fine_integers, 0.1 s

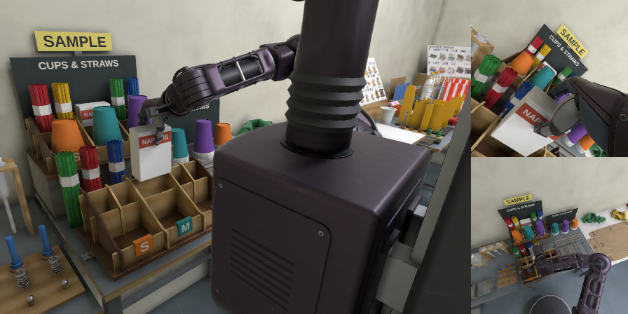R 525 -129 218, 38 -3 -93, 92 -9 38, 41, tips 13 7 104, 20 61 105, 6 62 105, -8 35 47, -18 35 42. Base. Camera -65 258 452, 59 -71 -39, -75 -66 5
52476,-12926,21806,20940,19085,3825,4148,1262,710,10437,2021,6079,10516,561,6156,10488,-803,3529,4672,-1838,3509,4247,0,0,0

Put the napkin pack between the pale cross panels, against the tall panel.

52455,-12907,21443,21179,19157,3459,2691,1348,1645,10414,1910,5497,10424,544,5837,10402,-814,3454,4728,-1813,3512,4242,-2,-5,0
